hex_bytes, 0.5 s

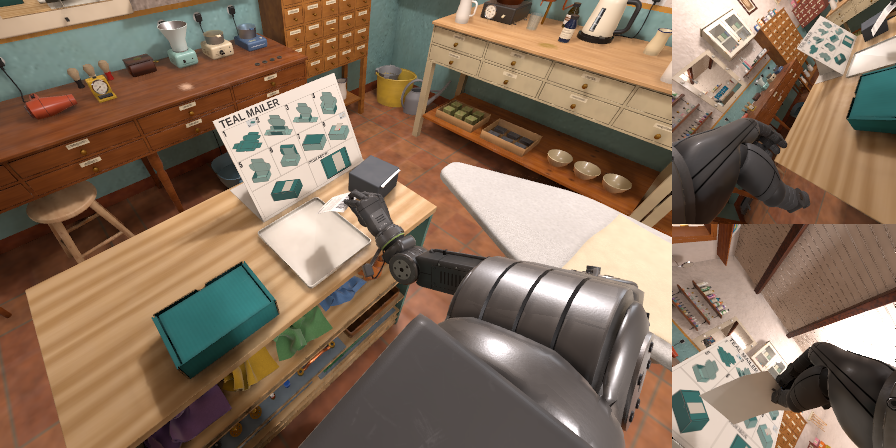R 33 518 531, -47 36 81, -29 -93 24, 0, tips 12 33 105, 20 42 106, 5 43 105, -8 35 51, -18 34 46. L -509 415 107, -2 99 13, 13 14 -98, 59, tips 13 -4 105, 18 -75 105, 3 -75 105, -11 -76 102, -23 -77 91. Base. Head -45 48. Camera 1519, 0 75 67, 100 0 0

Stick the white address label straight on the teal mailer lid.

81480A7F8800800800FFF8008008008008008008008008008008008008008008007EC80E804800800800452800800800800800800800800800800800800800800800800800800800800
